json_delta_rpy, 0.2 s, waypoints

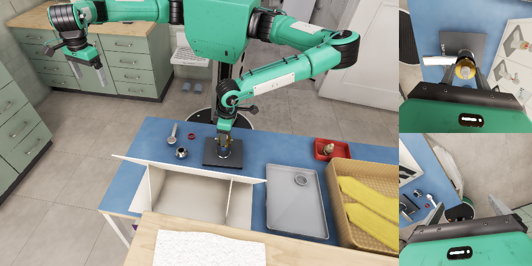R 699 -240 301, 0 0 -100, 0 -100 0, 110. L 594 251 114, 0 1 -100, 98 21 0, 47. Camera 1162 432 759, -61 -31 -72, -44 90 -1

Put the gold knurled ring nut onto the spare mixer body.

{"right": {"position": {"x": -0.1, "y": -0.2, "z": 0.0}, "rotation": {"roll": 0.0, "pitch": -0.1, "yaw": 0.0}}, "left": {"position": {"x": 0.0, "y": 0.0, "z": -4.0}, "rotation": {"roll": 0.0, "pitch": -0.1, "yaw": -0.7}, "grip": 0.30}}
